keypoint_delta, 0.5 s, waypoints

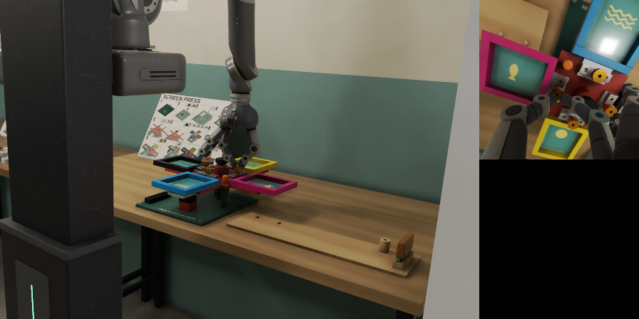R 9 327 1401, 0 100 0, -95 0 31, 4, tips 0 -16 175, 30 115 165, 0 11 177, -30 115 165. Base. Camera 1267, 1 22 97, 100 -5 0

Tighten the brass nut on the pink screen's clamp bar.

R501502502481500486521500509t500508497i500485509m500486494r500490507 B500500500
